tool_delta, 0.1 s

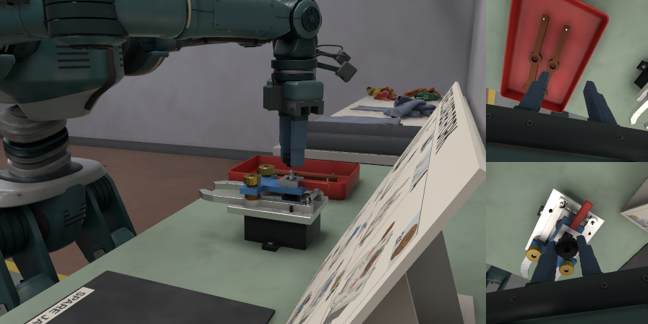R 77 159 685, -1 100 0, 33 1 -94, 29. L 124 142 944, 0 100 0, -28 0 -96, 51. Base. Camera 294, 0 24 97, 100 2 0

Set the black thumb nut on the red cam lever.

R500500500500500499490 L500500500 B500500500
